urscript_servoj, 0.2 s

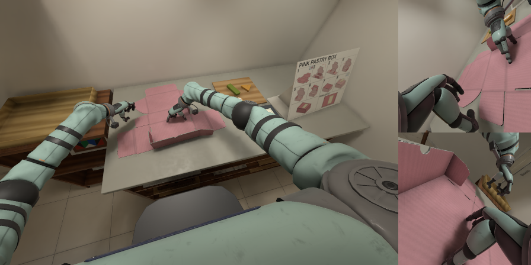R joints 66 15 -60 36 119 -66 -52, 566 -17 810, 0 1 -100, 9 100 1, 62, tips 13 -12 103, 13 89 104, 5 37 62. L joints 43 42 -37 78 76 -46 1, 604 195 874, 19 -15 -97, -79 57 -24, 23, tips 13 -14 93, 14 -63 92, 5 -37 61. Torso joints 284. Base. Head -14 53. Camera 101 -17 1398, 51 -15 -85, -25 -97 2
servoj([1.1598, 0.2645, -1.0432, 0.6213, 2.0683, -1.1448, -0.9150]) # right
rq_move(58) # right
set_thumb([0.013, -0.012, 0.103]) # right
set_index([0.013, 0.089, 0.104]) # right
set_middle([0.005, 0.037, 0.062]) # right
servoj([0.7426, 0.7397, -0.6427, 1.3625, 1.3241, -0.8021, 0.0193]) # left
rq_move(182) # left
set_thumb([0.013, -0.014, 0.093]) # left
set_index([0.014, -0.063, 0.092]) # left
set_middle([0.005, -0.037, 0.061]) # left
set_torso([0.284])
set_base([0.000, 0.000, 0.0000])
set_head([-0.2496, 0.9292])

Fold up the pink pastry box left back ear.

servoj([1.1490, 0.2317, -1.0258, 0.5467, 2.0810, -1.1441, -0.9818]) # right
rq_move(105) # right
set_thumb([0.012, -0.008, 0.104]) # right
servoj([0.7454, 0.6894, -0.6531, 1.2386, 1.3830, -0.7413, -0.1427]) # left
rq_move(189) # left
set_thumb([0.013, -0.014, 0.091]) # left
set_index([0.014, -0.064, 0.091]) # left
set_torso([0.283])
set_base([0.000, 0.000, 0.0002])
